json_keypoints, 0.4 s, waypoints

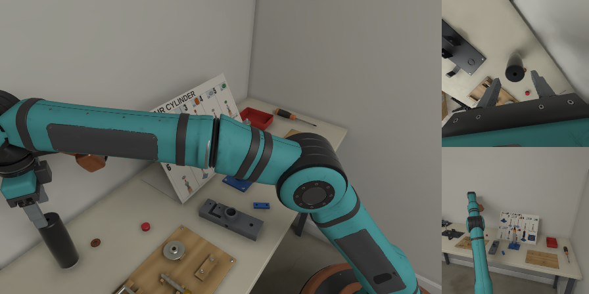R 637 696 979, 0 0 -100, 97 -22 0, 64. Base. Camera 94 648 1455, 62 -51 -60, -62 -79 3
{"arm": {"points": [637.1, 696.6, 1099.1, 596.0, 705.9, 979.2, 678.0, 687.0, 979.1]}, "base": [0.0, 0.0, 0.000]}

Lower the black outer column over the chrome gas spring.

{"arm": {"points": [636.3, 694.8, 1011.5, 595.1, 704.0, 891.5, 677.1, 685.1, 891.5]}, "base": [-0.1, -0.1, 0.000]}
